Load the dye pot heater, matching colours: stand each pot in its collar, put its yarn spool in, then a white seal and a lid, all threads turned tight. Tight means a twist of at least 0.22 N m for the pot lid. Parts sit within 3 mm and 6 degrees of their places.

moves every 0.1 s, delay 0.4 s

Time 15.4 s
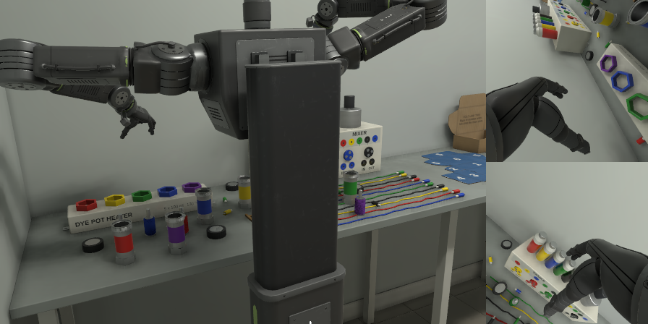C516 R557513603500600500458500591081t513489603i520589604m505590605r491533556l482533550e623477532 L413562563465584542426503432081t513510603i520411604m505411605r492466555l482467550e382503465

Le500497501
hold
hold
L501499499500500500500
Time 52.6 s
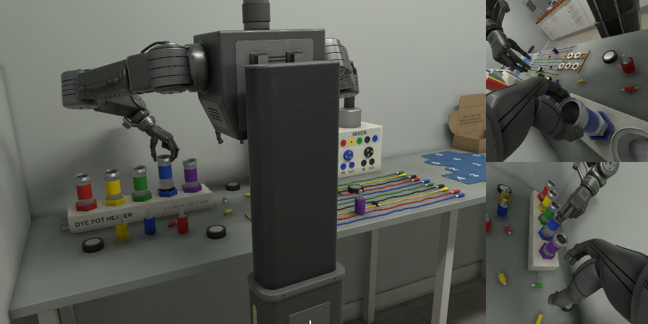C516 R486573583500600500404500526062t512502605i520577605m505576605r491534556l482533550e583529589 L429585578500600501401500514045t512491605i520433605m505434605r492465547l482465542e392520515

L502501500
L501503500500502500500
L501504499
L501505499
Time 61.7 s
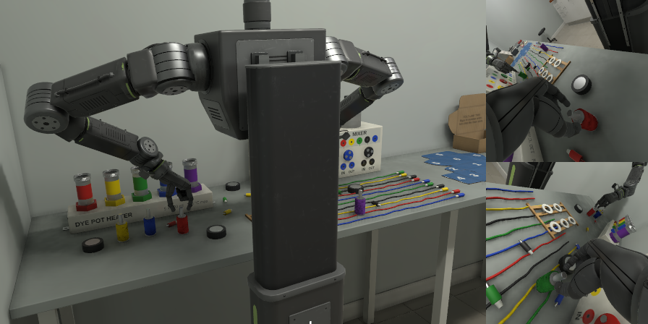C516 R562611606500600500420500440013t512521604i513557605m505536563r492534555l482533550e610524571 L448611530500600500401500488018t513482605i513440606m505463563r492466555l482467551e384528483

Lt500496500i500504500m500500501
Rt500504500i500495500 Lt500497500
Rt500503500i500495500 Lt500496500i500504500
Rt500503500i500495500 Lt500496500i501505500
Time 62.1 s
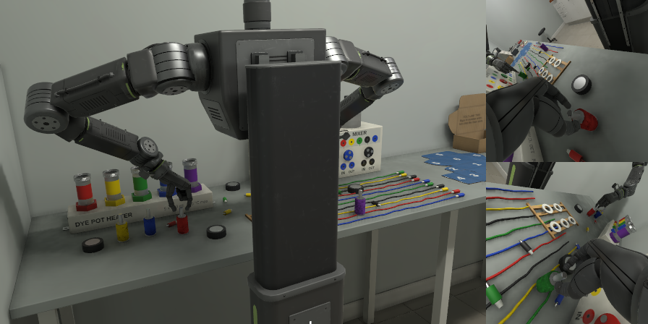C516 R562611606500600500420500440013t512521604i513557605m505536563r492534555l482533550e610524571 L448611530500600500401500488014t513480604i513443605m505463562r492466555l482467550e384528483

Rt500503500i501495500 Lt500496500
Rt500503500i501495500 Lt500496500i501505500
Rt500504500i500497500 Lt500496500i500505500
Rt500503499i500496498m500500499 Lt500499500i500502500
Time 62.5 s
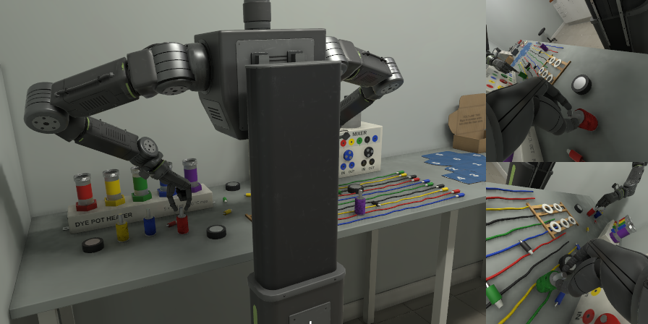C516 R562611606500600500420500440007t513525604i513553605m505536563r492534555l482533550e610524571 L448611530500600500401500488009t513476604i513447605m505463562r492467555l482468550e384528483

Rt501507498i501492497m500500497r500500498l501500498 Lt500495498i500506497m500500499r500499499
Rt501508497i502491496 Lt501491497i502509496m500500497r500500497l501500498
Rt501509497m500500497r500500497
R500495498i501491497m500500497l501500498 L500496499t501490497m500500497r500500498
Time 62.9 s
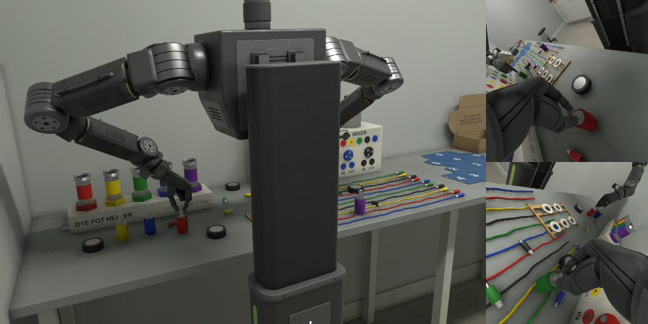C516 R562611606500600500420500440003t513527604i514549606m505536563r492534555l482533550e610524571 L448611530500600500401500488003t513473605i514451606m505463563r492467555l482468550e384528483

R500487498r500500498 L499488499m500500497r500500498l501500498
R500477499m500500497r500500498l500500498 L496479500500499500500r500500498
R500468499 L491472501500498500500i500508497m500500497r500500498l501500498
R500458499m500500497r500500498l500500498 L483466503500497500500t501493498i500507498r500500498l500500498e495480484
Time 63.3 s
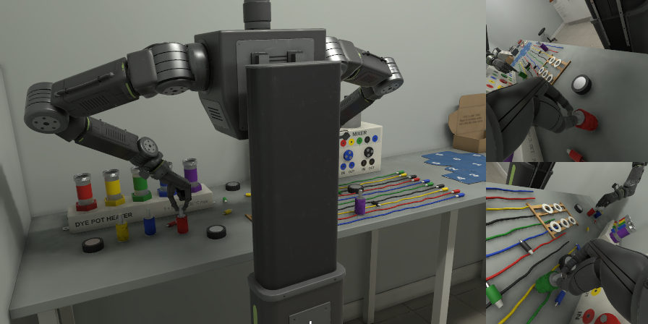C516 R562611606500600500420500440002t513528604i514547605m505537560r492534553l482533548e610524571 L448611530500600500401500488002t513472604i514452605m505463560r492466553l482467548e384528483

R498446498 L472460508500495500500i500506498m500500498r500500498
R492440497500502500500m500500498r500500498l500501498 L463456511500493500500i501507498m500500498r500499498l500499499
R482439495500504500500 L457454513500492500500t501492498i501508497
R468448492499508500500m500501498r500501498 L454456513500491500500t501491498m500500498l500499499
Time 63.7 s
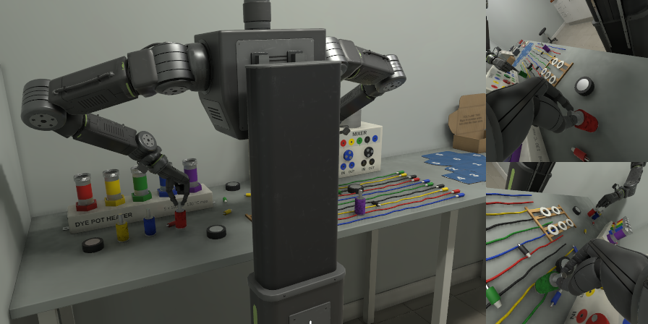C516 R562607606500600500420500440002t513528604i513548605m505537557r492534551l483533546e612521569 L447607530500600500401500487001t513471604i515452605m505463558r492467551l483467546e383525480

R453461489499511500500 L450460515500491500500m500499498r500499499
R442474488499514500500 L447464516500490500500l500499499
R436481487500515500500 L445467517500490500500r499499499
R434485486500516501500e486504519 L444469518500489500500
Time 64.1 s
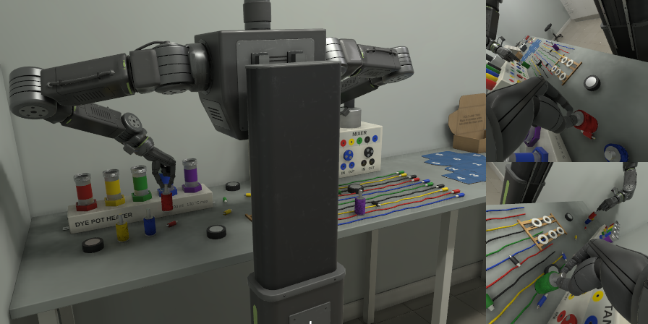C516 R560587605500600501419500441002t513528604i513548605m505537554r492533549l482534544e617515565 L436592533500600500402500480001t513472604i513452605m505463555r492466549l482467545e382517471

R433485485500516501500r499501499l500501499 L444470518500489500500
R434486485500516501500 L443471517500489500500
R434487485500516501500 L443473517500489500500r500499499l500499499
R434487485500516501500 L441476518500489501500
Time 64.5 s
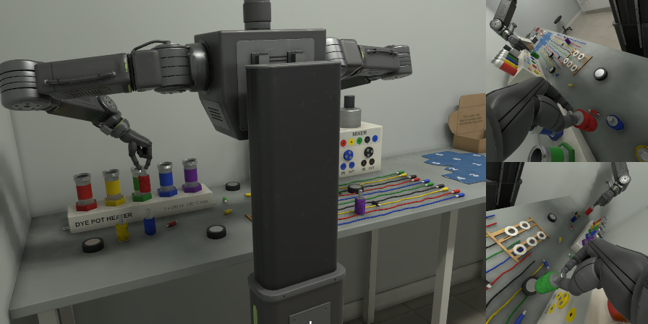C516 R546576602501600500412501452002t513528604i513548605m505538553r492534548l482534544e615514567 L421580538500600500404500470002t513471604i513452605m505462553r492465548l482466544e382513465

R433487486500516502500 L440481519500489501500
R433488486500517502500e457507534 L441489519500489501500e498497523
R433489485500517501500 L443496518500489501500e498498527
R433489485501516501500 L450500516500490501500
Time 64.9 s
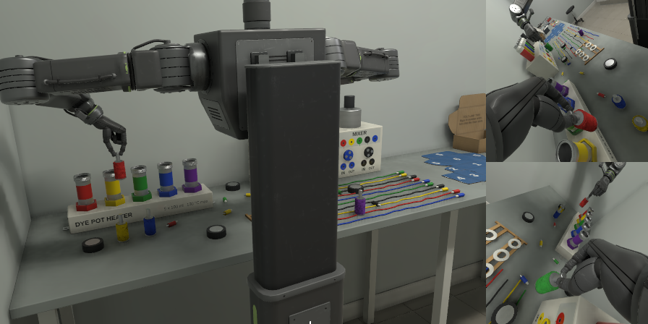C516 R521571596502600500404501471002t513528604i513548605m505538553r491535547l482535543e608516574 L399569544501600500410501457002t513471604i513452605m505462553r491465548l482465543e382511465

R433489485501516501500 L461502512500492501500
R433490485501516501500 L475502508500495501500
R433491485500517501500
R434492485500516501500
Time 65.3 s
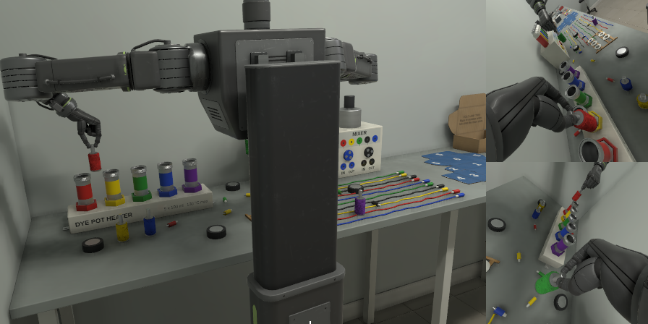C516 R501567592501600499401501487002t513528604i513548605m505538553r491535547l482535543e595519585 L381564549501600500415501447002t513471604i513452605m505462553r491464547l482464543e381510471

R433494485500516501500e425503512
R433496485501516501500
R433499485501517501500 L501499499
R433501486501517501500
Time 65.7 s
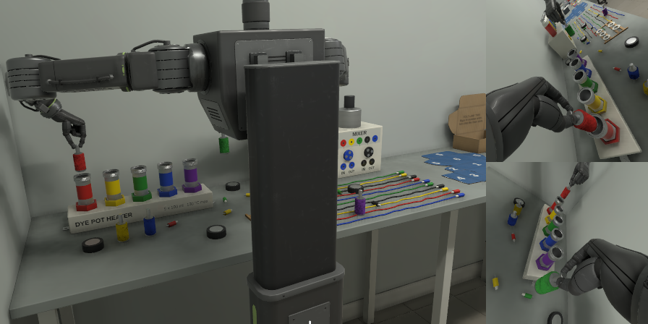C516 R476564586501600500400501508002t513528604i513548605m505538553r491535547l482535543e573521594 L367565554501600500420501440002t513471604i513452605m505462553r491464547l482464543e381510477

R434503486501517501500e424496488
R434504486501516500500e425489483
R434504485501516500500e427487477
R435504485501516500500e430485471
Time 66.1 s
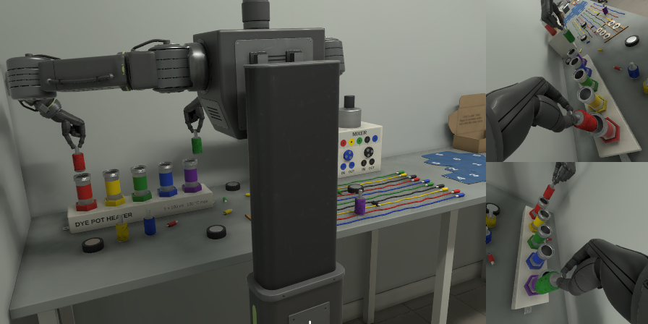C516 R453562580501600499404501527002t513528604i513548605m505538553r491535547l482535543e548522597 L367565554500600500420500440002t513471604i513452605m505462553r491464547l482464543e381510477

R438504486501516501500e432487465
R446503488501514501500e443493464
R459503491501511501500e456498468
R474501494501507501500
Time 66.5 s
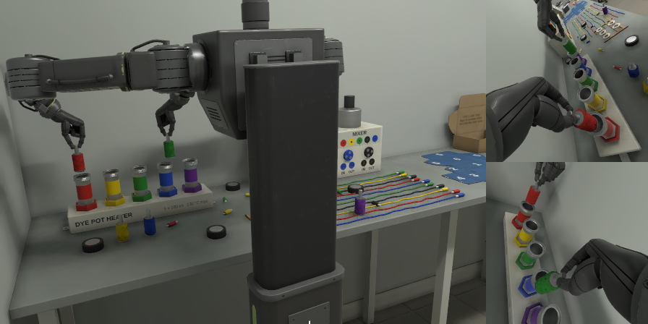C516 R431563575501600499411501545002t513528604i513548605m505538553r491535547l482535543e523520591 L367565554500600500420500440002t513471604i513452605m505462553r491464547l482464543e381510477

R488501497
hold
hold
hold
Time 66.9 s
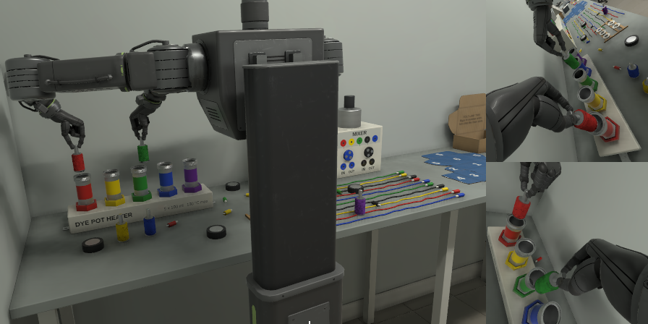C516 R411564571501600499419501559002t513528604i513548605m505538553r491535547l482535543e504517579 L367565553500600500420500440002t513471604i513452605m505462553r491464547l482464543e381510477

L502499499
hold
R501499499
Rt502509498i501492497r500501500 L503499499
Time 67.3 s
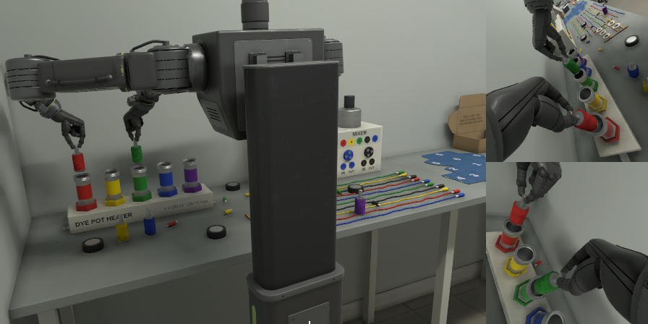C516 R408565570500600500421500562002t513528604i513548605m505538553r491535547l482535543e501517576 L367565554500600500420500440002t513471604i513452605m505462553r491464547l482464543e381510477

L504498500
hold
hold
hold
R503502500 L503501499
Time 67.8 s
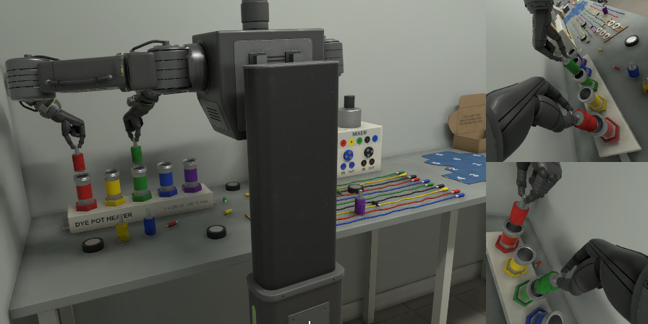C516 R408565570500600500421500561002t513528604i513548605m505538553r491535547l482535543e500517576 L367565553500600500420500440002t513471604i513452605m505462553r491464547l482464543e381510477

R504504501 L503503498500500501500
R504508501 L503507498
R503511500 L503510499
R502515499 L502514499
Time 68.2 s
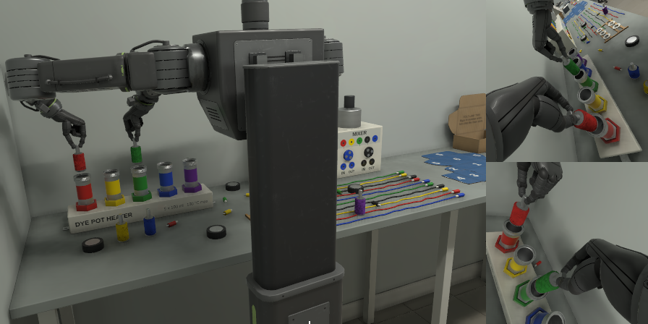C516 R408565570500600500421500561002t513528604i513548605m505538553r491536547l482535543e500517576 L367565554500600500420500440002t513471604i513452605m505462553r491464547l482464543e381510477

R501518499 L502518499
R501522499 L502522499
R502526499 L502526499
R502529500e501523493 L502529499
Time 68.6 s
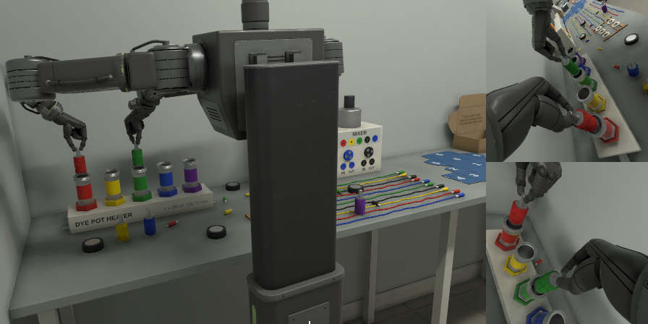C516 R408567570500600500421500561002t513528604i513548605m505538553r491536547l482535543e501518577 L368567553500600500420500440002t513471604i513452605m505462553r491464547l482464543e381511477

R502531499e500526491 L502531499
R502530499e500527490 L502530499
R502529499e500527489 L502529500
R502525499 L502524499
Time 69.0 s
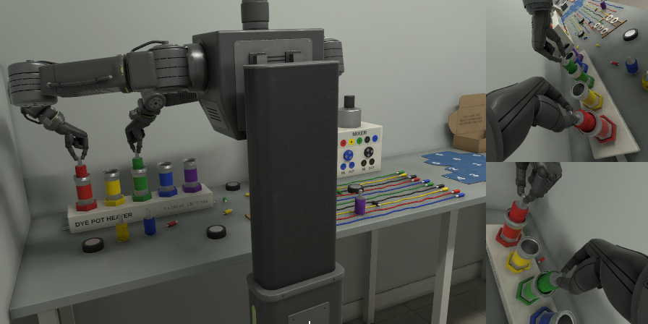C516 R408575570500600500421500561002t513528604i513548605m505538553r491536547l482535543e501523575 L368574553500600500420500440002t513471604i513452605m505462553r491464547l482464543e381513478

R502520499 L501520499
R502512499 L502511499
hold
L502500499
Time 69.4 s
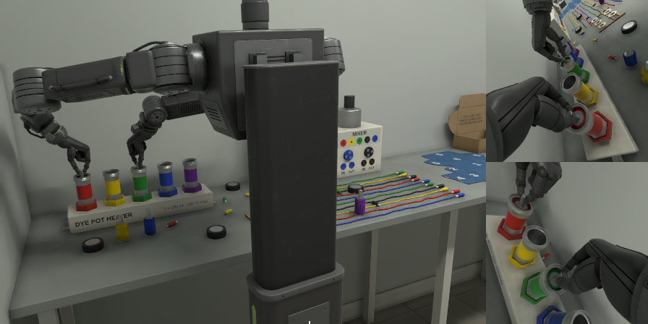C516 R408586570500600500421500561002t513528604i513548605m505538553r491536547l482535543e501531573 L368586553500600500420500440002t513471604i513452605m505462553r491464547l482464543e381517480

hold
hold
hold
hold
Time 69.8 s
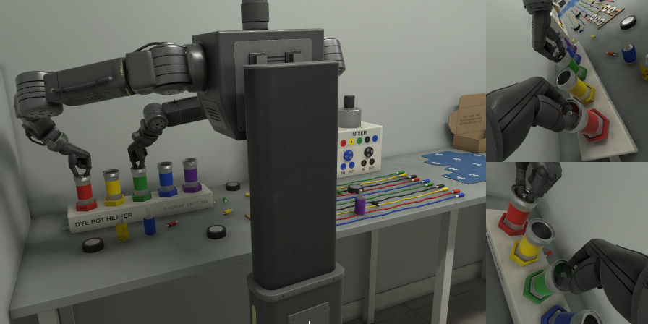C516 R408591570500600500421500561002t513528604i513548605m505538553r491536547l482535543e501535571 L368591554500600500420500440002t513471604i513452605m505462553r491464547l482464543e382519482

R503499499
hold
hold
R503499500
hold
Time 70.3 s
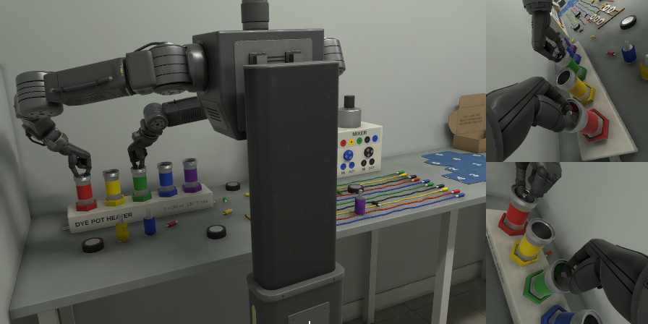C516 R408591570500600500421500561002t513529604i513548605m505538553r491536547l482535543e501535571 L368591553500600500420500440002t513471604i513452605m505462553r491464547l482464543e382519482

hold
hold
Rt500504499i501496499 Lt501495499i501504499
Rt499500500i500499500 Lt500499500i500501500
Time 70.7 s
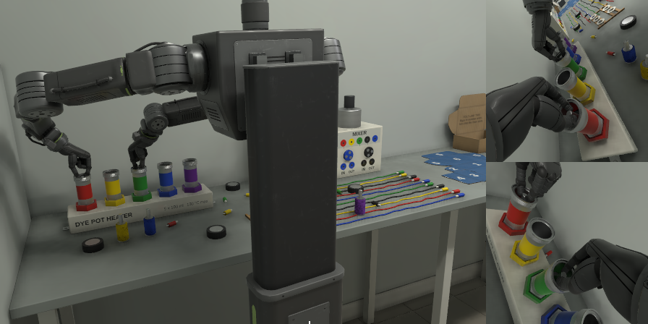C516 R408591570500600500421500561002t513529604i513548605m505538553r491536547l482535543e502535571 L368591553500600500420500440002t513471604i513452605m505462553r491464547l482464543e382519482

Rt500499500i500501500 Lt500501500i500499500
Rt500498500i500501500 Lt500502500i500499500
Rt500497500i499502500 Lt500503500i500498500
Rt500495500i499503499 Lt500504500i499496500
Rt500494500i499504499 Lt500505500i499495500
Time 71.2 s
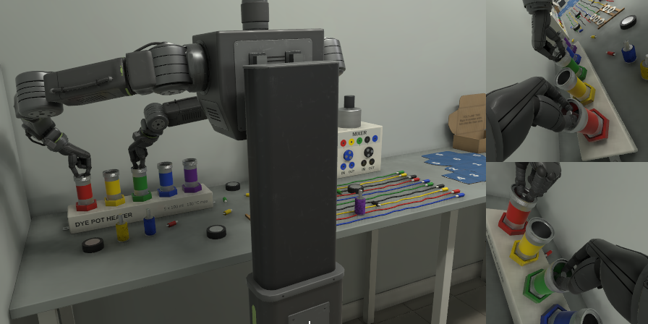C516 R409591571500600500421500561002t513529604i513549606m505538553r491536547l482535543e502535572 L368591553500600500420500440002t513471605i513451606m505462553r491464547l482464543e382519482

Rt500493501i499505500 Lt500506500
R502500499t500492501 Lt500507500i499494500
Rt500491502i499506501 Lt500508501i499493500
R502496499t500490502 L502495499t500509502i499493501
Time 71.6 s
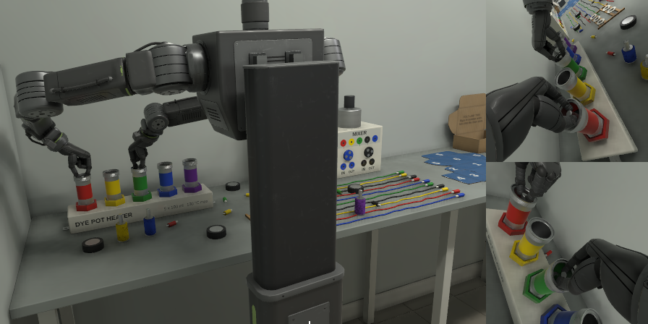C516 R409591571500600500421500561002t514529604i513549605m505538553r491536547l482535543e502535572 L368591553500600500420500440002t513472604i513451605m505462553r491464547l482464543e382519482

R503488499t499489502i499507501 L502488499t500509502i499492502
R509481501500499500500t499489502 L506482495500502500500t500502501i499496501m500501509r500502508l501503507e499490493
R519477503500497500500t499490501i499506501 L513478489500504500500t501495499i501504499m500501507r500502506l501502506
R535480506500493500500t499497501m500499510r500498508l501498507 L524484479500509500500t501490498i501508498m500501503r500501502l500501502
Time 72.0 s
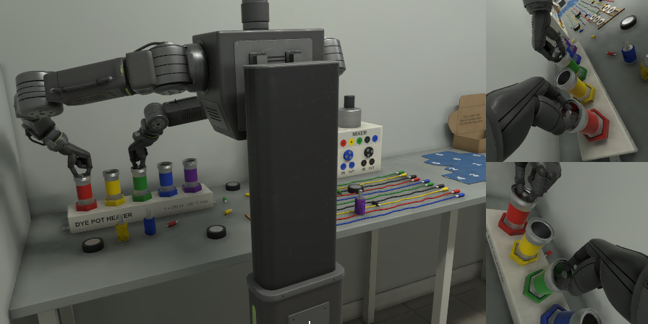C516 R409590570500600500421500561002t514529603i513550604m505538553r491536547l482535543e502535572 L368590553500600500420500440003t513472603i513451604m505462553r491464547l482464543e382519482

R551486509500490500500t500507499i501496499m500499509 L535496469500514500500m500500497l500500498
R563491511500488500500t499506500i500497500m500499508e560496538 L543511462500517500500t499504501i499496501m500500502r500500502l500500501
R569494512500486500500t500506499i501496500l500500502 L546521459500519500500t499507502m500499503r500500502l501501503
R571495510500486500500t500508498i501493499m500500499r500500499l500500499 L546528458499519499500i499494502
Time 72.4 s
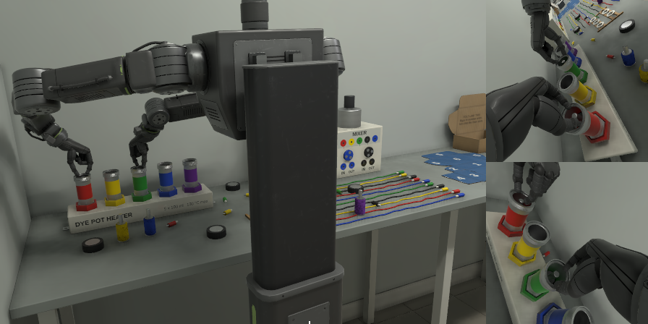C516 R410586571500600500420500561015t513520605i512556605m505538553r491536547l482535543e504533575 L369586552500600500419500441007t513475604i513447605m505463559r491466552l482467547e381517479

R571496508500485500500t500501500i500499500m500501500r500500501l500500501 L545531458499519499500m500500502r500500502
R572497506500486499500t500498500i500502500 L544533459499518499500l500500501
R572499505499485499500i499504501m500500501r500500501l500500501e573488512 L542533461500517500500
R572501503499485499500 L537528467500515500500m500500501r500500501
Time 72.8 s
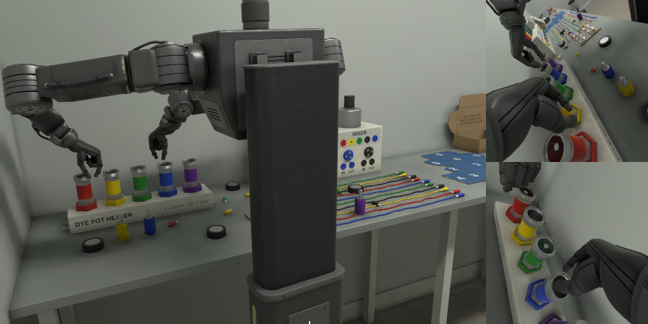C516 R429582575499600501413499550008t513524605i513554605m506536562r491534555l482533550e522532587 L382587542499600500410499456004t513472604i513449604m505463560r491466553l482467548e382515469

R572504502499485499500 L529522474500512499500
R572507500500486499500 L519514483500508499500
R572508499500486500500
R571509496499485500500
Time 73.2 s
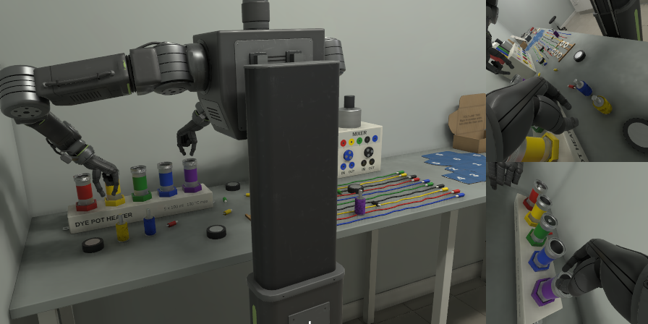C516 R452581578499600501406499535008t513525604i513554605m506537562r491534556l482533550e546530595 L397598528499600500403499476008t512475605i513446605m505463562r492466555l482468550e383517463

R571510495499485500500e568482476
R571510493499485499500e564479472
R571511492500485499500e560480467
R570511489500485499500e557482462
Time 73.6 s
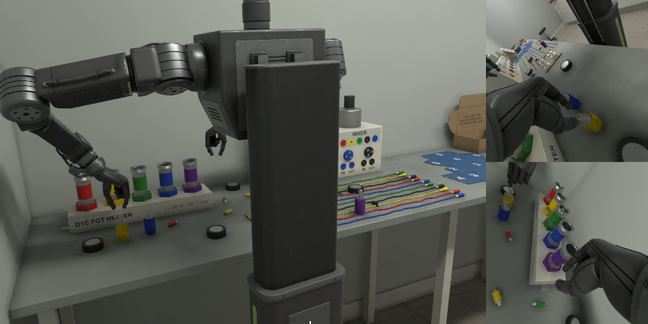C516 R476583579499600501402499519009t513524604i513554606m506537562r491534556l482533550e571527594 L404605522500600500401500487008t512475605i513446605m505463562r492466555l482467550e383518462

R570512488500486500500e552482458
R569512486499486500500e549484454
R569512485499486500500 L501500499
R568513483500485500500
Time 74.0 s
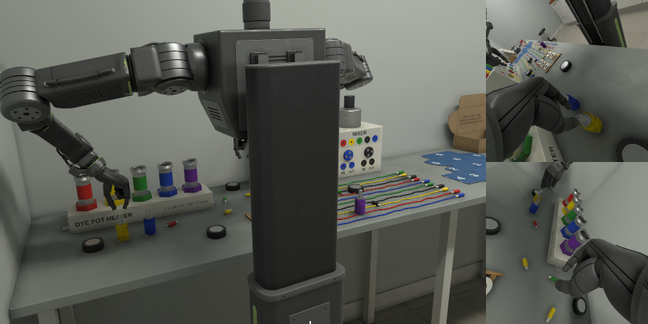C516 R496586579499600500400499504009t513524604i513554606m506537562r491534556l482533550e594521585 L405605522500600500401500488008t512475605i513446605m505463562r492466555l482467550e383518462

R568514482500485500500
R567514480500485499500
R567514478499486499500
R566514476499486499500
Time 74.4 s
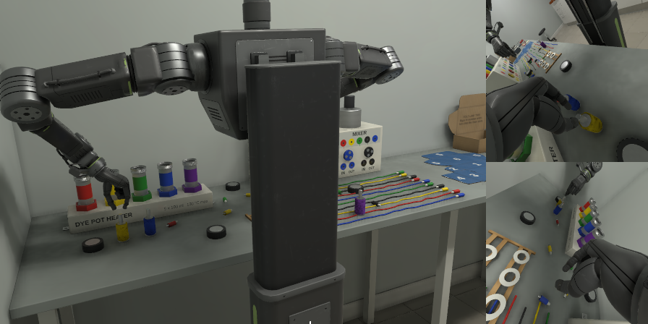C516 R523590575499600500401499485009t513524604i513554606m506537562r491534556l482533550e612515570 L405605522500600500401500487008t512475605i513446605m505463562r492466555l482467550e383518462

R566515475500486500500
R566515474500486500500e513490457
R565515472500486499500e509491460
R563515471500486499500e507492463
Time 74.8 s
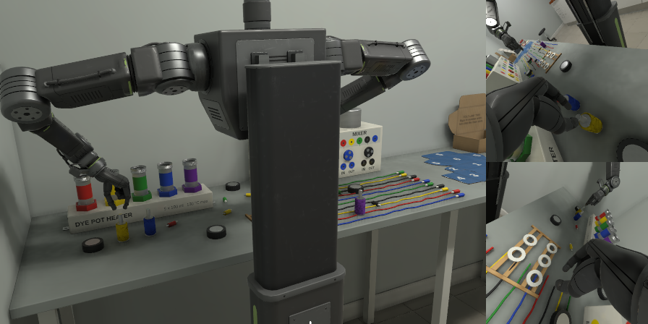C516 R545595569499600500405499469009t513524604i513554606m506537562r491534556l482533550e623511553 L405605522500600500401500487008t512475605i513446605m505463562r492466555l482467550e383518462

R561515471500486499500
R553513474499488499500
R542510479499491499500
R528507485499494499500
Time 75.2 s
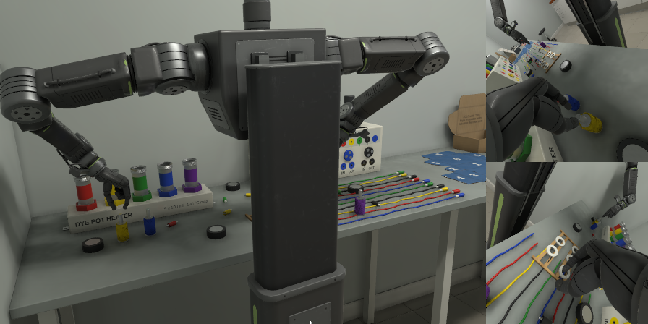C516 R564599563499600500410499456009t513524604i513554606m506537562r491534556l482533550e629507538 L405605522500600500401500487008t512475605i513446605m505463562r492466555l482467550e383518462

hold
hold
hold
hold
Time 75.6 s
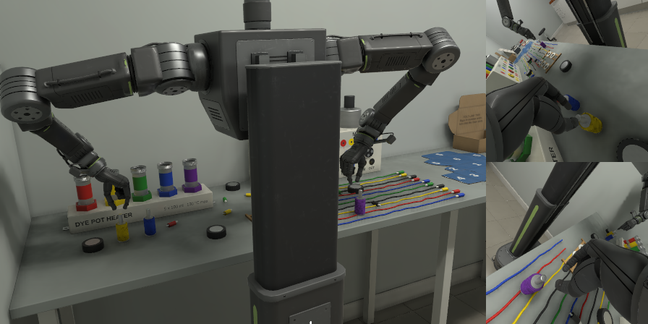C516 R585604553499600500419499442009t513524604i513554606m506537562r491534556l482533550e630505529 L405605522500600500401500487008t512475605i513446605m505463562r492466555l482467550e383518462

hold
hold
R500500499 L499500499
R499500499
hold
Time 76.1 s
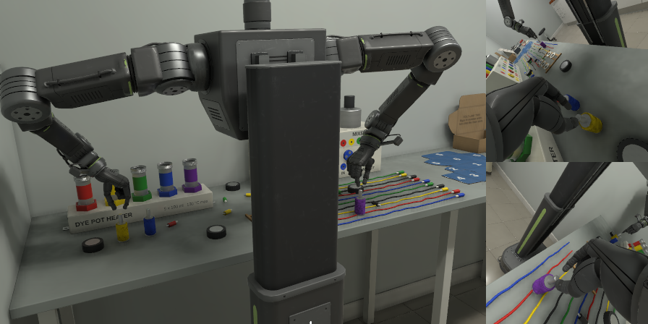C516 R589605552500600499420499440009t513524604i513554606m506537562r491534556l482533550e630505528 L405605522500600500401500487008t512475605i513446605m505463562r492466555l482467550e383518462

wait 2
R500504500501500500500t500497501i500503500 L500503499t500502500i500498500
R500508500 L500508499t500504500i500496500e499500506
R500512499t500497500 L500512499
R500513499 L500514500i500498500
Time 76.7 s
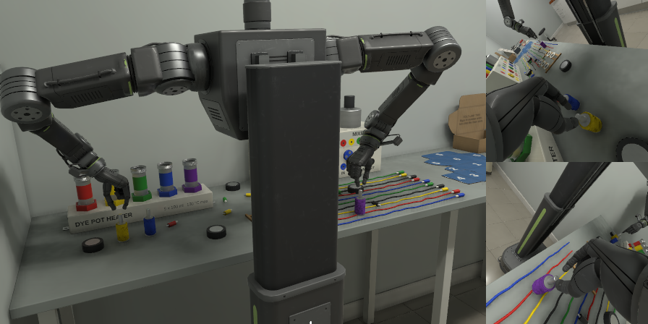C516 R589605551500600499420499440009t513524604i513554606m506537562r491534556l482533550e630505528 L404605522500600500401500487008t512475605i513446605m505463562r492466555l482467550e383518462

R500513499e498504515 L500513500
R500511500e498501516 L500511499
L500507499
hold
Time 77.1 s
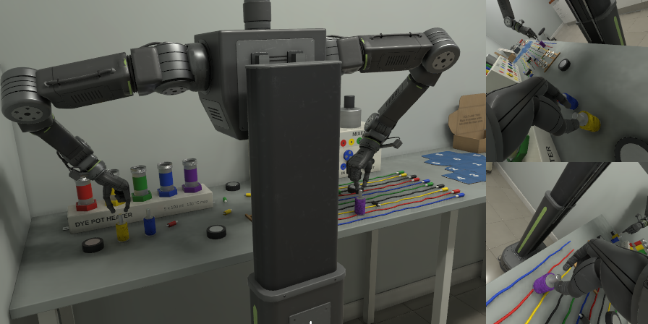C516 R589608551500600500420500440013t513521605i513557606m506537562r491534556l482533550e630506530 L404608522500600500401500487013t512479605i513443605m505463562r492466555l482467550e383518464

hold
hold
hold
R500500499
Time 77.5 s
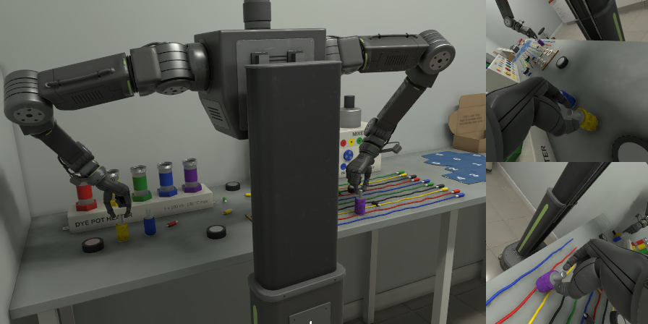C516 R588611552500600500420500440013t513521604i513557606m506537562r491534556l482533550e629506535 L404611522500600500401500487014t512479605i513442605m505463562r492466555l482467550e383520466

Rt500505500i500494500 Lt500494500i500505500
hold
Rt500505500i500493500 Lt500494500i500506500
Rt500504500i501493500 Lt500494500i500506500
Rt500504500i501493500 Lt500495500i500506500
Rt500504500i501493499 Lt500495500i501506500
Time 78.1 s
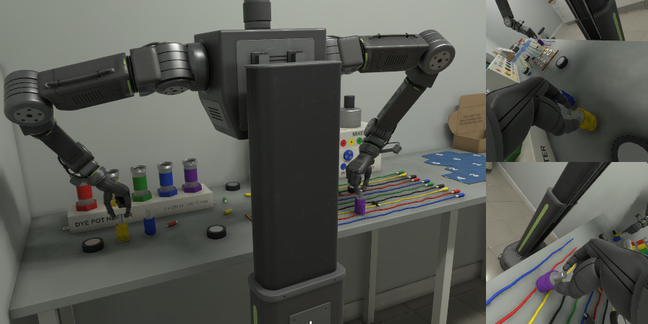C516 R588611552500600500420500440010t513523604i513555606m506537562r491534556l482533550e629506535 L404611522500600500401500487010t512477605i513444606m505463562r492466555l482467550e383520466

Rt500503499i501495498 Lt501496499i501504499
Rt501507497i502491496m500500498r500500498l500500498 Lt501492497i501508497m500500498r500500498l500499499
Rt501510497i502490496m500500497l501500498 Lt501490496i501510496m500500497l501500498
Rr500500497 Lt501489496i502511496r500500497
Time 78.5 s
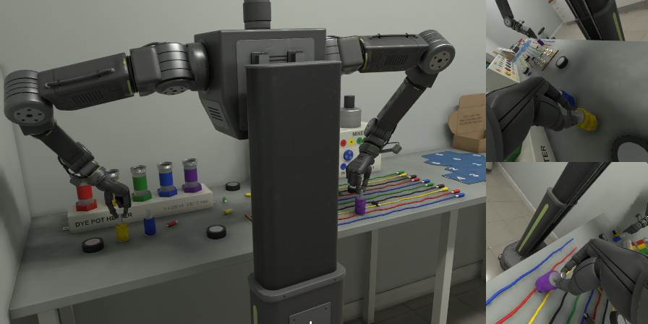C516 R588611552500600500420500440003t513527605i513549606m506537562r491534556l482533550e629506535 L404611522500600500401500487003t512472605i513449606m505463562r492466555l482467550e383520466

R500495499m500500497l501501498 L500495499m500500497l501500498
R499487500t501507498i501494498m500500497r500500498 L500488500t500492498i501508498r500500498l500500498
R495479503501501500500t501505499i500495499r500500498l500500498 L499479502t501494499i501506499m500500497r500500498l500500498
R487474510501503500500m500500498r500500498l500500498 L498472505500499500500l500499498
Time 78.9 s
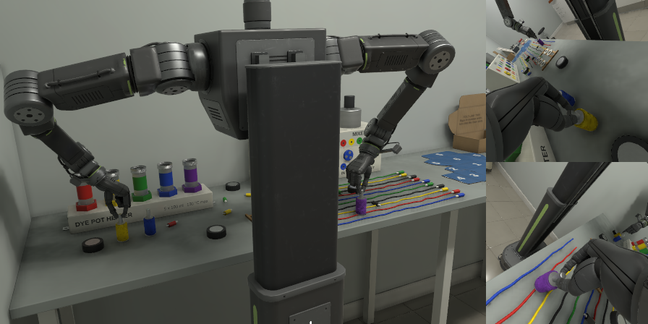C516 R588611552500600500420500440002t513527604i514547605m506537560r491534554l482533549e629506535 L404611522500600500401500487001t513471605i513451606m505463560r492466554l482467549e383520466

R475473519500506500500r500501498 L495463513500498500500i501507498r500499499l500499499
R463474529500509500500r500501499 L491456522500496500500t501493498i501508497
R454475536500512500500 L489451531500494500500t501492498i501509497r500499499
R448476539500513500500t501507498i501493497 L487449535500493500500t501490497i501509497m500500499l500500499
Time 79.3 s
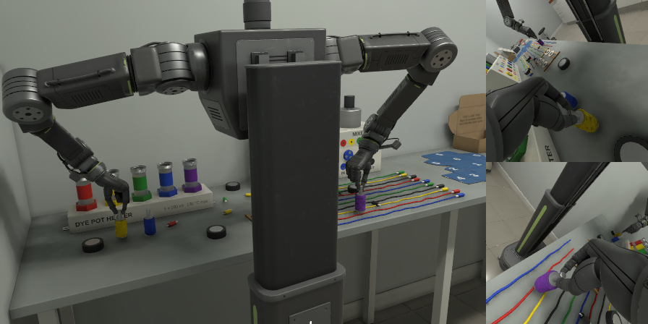C516 R587607552500600500420500440002t513527604i514548606m506537557r492534552l482533547e629505533 L404607522500600500401500487001t512471605i513451606m506463557r492466551l482467546e383519464

R445476538500514501500t501508498i502492497r500501499l500501499 L486448537500493500500t501489497i501510497m500500498r500499498l500499499
R443476536500514501500t501509498i502491497m500501499 L486447537500493500500t501488496i501511496l500499498
R441476534501514501500t501510497m500501498r500501498 L486448538500493500500t501489496i502511496m500500498r500499498
R440476532501514501500i501490497l500501499 L486448538500493500500m500499498e497489525
